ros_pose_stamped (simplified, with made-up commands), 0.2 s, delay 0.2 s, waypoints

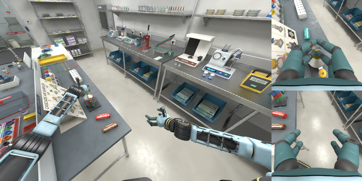R 463 -162 160, 74 34 -58, 42 -91 0, 83, tips 19 -50 131, 19 49 131, -19 49 131, -19 -49 131. L 746 359 195, 80 21 -57, 25 -97 0, 0, tips 19 6 131, 19 -6 132, -19 -8 131, -19 5 131. Base. Camera 137 -8 698, 73 -7 -68, -10 -100 0
right_pose: {position: {x: 0.4631, y: -0.1624, z: 0.1603}, orientation: {x: -0.867, y: -0.190, z: -0.450, w: 0.096}}
right_gripper: {position: 0.0826}
right_thumb: {thumb_x: 0.0191, thumb_y: -0.0495, thumb_z: 0.1311}
right_index: {index_x: 0.0186, index_y: 0.0492, index_z: 0.1314}
right_middle: {middle_x: -0.0186, middle_y: 0.0492, middle_z: 0.1311}
right_ring: {ring_x: -0.0186, ring_y: -0.0492, ring_z: 0.1310}
left_pose: {position: {x: 0.7464, y: 0.3594, z: 0.1950}, orientation: {x: -0.878, y: -0.113, z: -0.461, w: 0.060}}
left_gripper: {position: 0.0000}
left_thumb: {thumb_x: 0.0189, thumb_y: 0.0057, thumb_z: 0.1314}
left_index: {index_x: 0.0186, index_y: -0.0065, index_z: 0.1319}
left_middle: {middle_x: -0.0186, middle_y: -0.0075, middle_z: 0.1311}
left_ring: {ring_x: -0.0186, ring_y: 0.0049, ring_z: 0.1310}
base: {forward: 0.0000, left: 0.0000, turn_left: 0.000}

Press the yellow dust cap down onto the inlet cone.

right_pose: {position: {x: 0.4630, y: -0.1625, z: 0.1603}, orientation: {x: -0.868, y: -0.187, z: -0.451, w: 0.095}}
right_gripper: {position: 0.0822}
right_thumb: {thumb_x: 0.0191, thumb_y: -0.0494, thumb_z: 0.1311}
right_index: {index_x: 0.0186, index_y: 0.0490, index_z: 0.1314}
right_middle: {middle_x: -0.0186, middle_y: 0.0494, middle_z: 0.1311}
right_ring: {ring_x: -0.0186, ring_y: -0.0494, ring_z: 0.1310}
left_pose: {position: {x: 0.7465, y: 0.3584, z: 0.1892}, orientation: {x: -0.880, y: -0.105, z: -0.460, w: 0.062}}
left_thumb: {thumb_x: 0.0189, thumb_y: 0.0016, thumb_z: 0.1299}
left_index: {index_x: 0.0186, index_y: -0.0002, index_z: 0.1292}
left_middle: {middle_x: -0.0186, middle_y: -0.0028, middle_z: 0.1291}
left_ring: {ring_x: -0.0186, ring_y: -0.0004, ring_z: 0.1285}
base: {forward: -0.0003, left: 0.0003, turn_left: 0.000}
